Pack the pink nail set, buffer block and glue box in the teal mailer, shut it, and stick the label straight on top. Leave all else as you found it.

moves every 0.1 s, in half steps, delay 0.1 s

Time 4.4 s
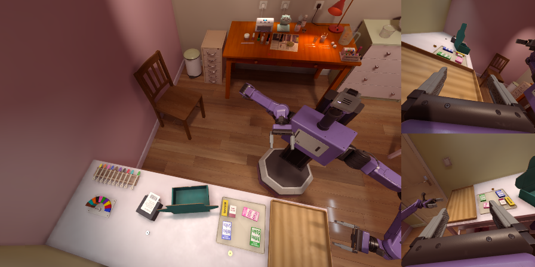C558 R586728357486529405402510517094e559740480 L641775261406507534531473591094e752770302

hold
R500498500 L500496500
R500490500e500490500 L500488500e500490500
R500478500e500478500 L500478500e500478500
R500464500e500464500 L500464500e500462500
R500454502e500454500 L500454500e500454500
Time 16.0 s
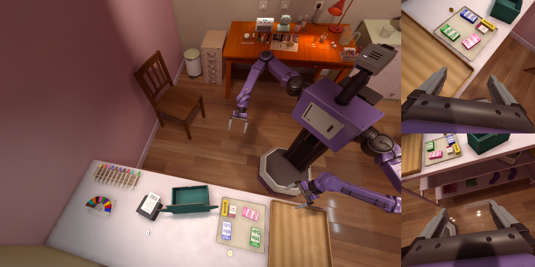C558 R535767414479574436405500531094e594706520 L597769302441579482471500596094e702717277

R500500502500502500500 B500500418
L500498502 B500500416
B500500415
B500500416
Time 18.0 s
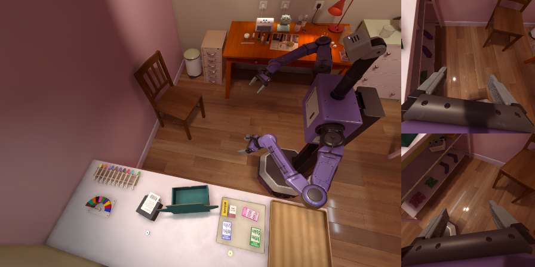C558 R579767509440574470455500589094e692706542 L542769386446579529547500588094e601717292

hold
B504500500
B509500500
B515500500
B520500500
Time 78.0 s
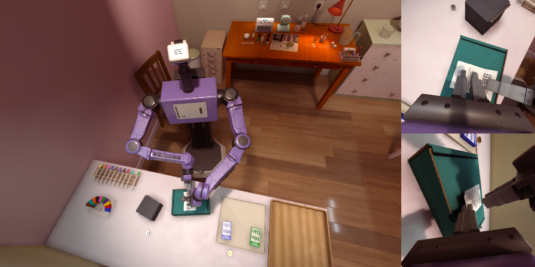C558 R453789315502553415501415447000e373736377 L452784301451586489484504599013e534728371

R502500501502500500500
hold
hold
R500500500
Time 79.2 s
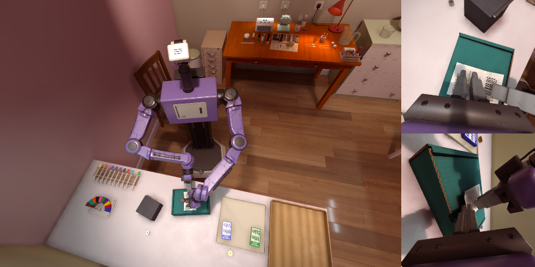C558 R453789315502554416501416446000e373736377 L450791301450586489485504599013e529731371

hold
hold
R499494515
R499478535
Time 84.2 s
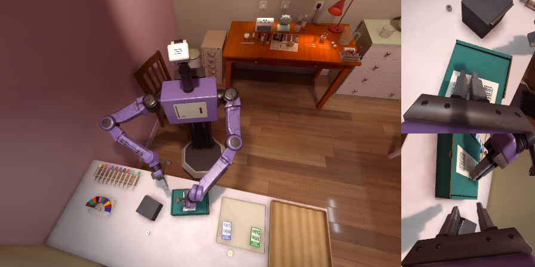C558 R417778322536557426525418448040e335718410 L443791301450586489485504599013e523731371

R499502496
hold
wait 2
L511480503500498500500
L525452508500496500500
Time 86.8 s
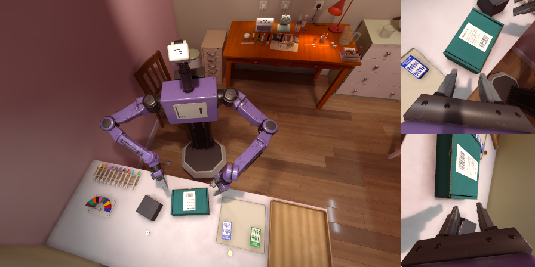C558 R417778322536557426525418448040e335718410 L490772316450585481465500594050e573725389

hold
hold
hold
hold
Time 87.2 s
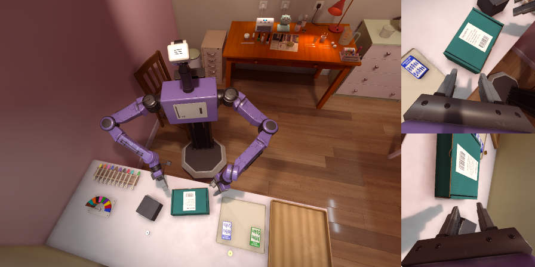C558 R417778322536557426525418448040e335718410 L490772316450585481465500594050e573725389

done
